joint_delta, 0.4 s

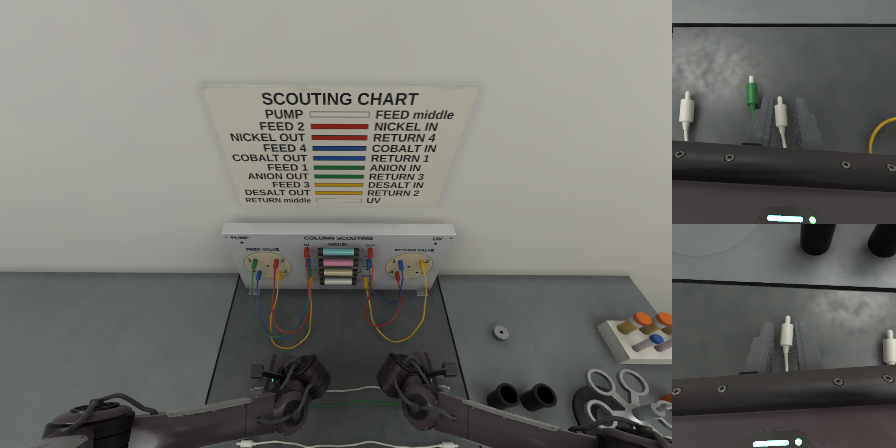R joints 14 34 -77 86 30 -95 122, 322 -260 49, 10 -66 -75, -99 -14 -1, 19. L joints 20 23 -87 79 42 -103 118, 317 191 51, 9 67 -74, 99 -13 1, 19. Torso joints 943. Base. Head 0 48. Camera 133 -1 852, 67 0 -74, 0 -100 0

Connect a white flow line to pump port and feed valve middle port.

R481452548431508501505500 L468453565426508515501500 E501500
